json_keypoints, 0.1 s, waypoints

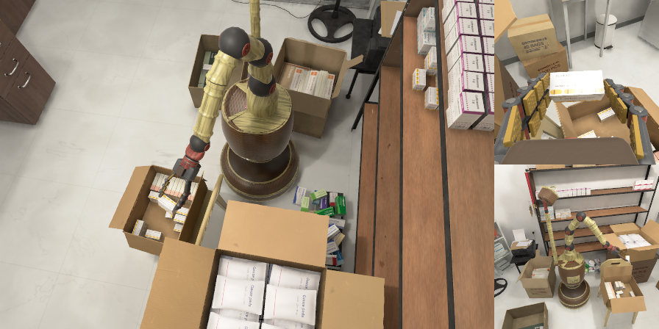R -262 -613 926, -37 -77 -51, -90 43 0, 80. Base. Camera 212 -1007 2323, -12 39 -91, 98 18 -5
{"arm": {"points": [-217.5, -520.1, 987.0, -216.8, -634.7, 925.5, -307.3, -591.4, 925.6]}, "base": [0.0, 0.0, 0.000]}

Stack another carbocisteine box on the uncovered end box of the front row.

{"arm": {"points": [-123.3, -565.3, 1036.2, -104.1, -677.9, 975.6, -197.0, -652.5, 975.5]}, "base": [-0.2, -0.2, -0.001]}
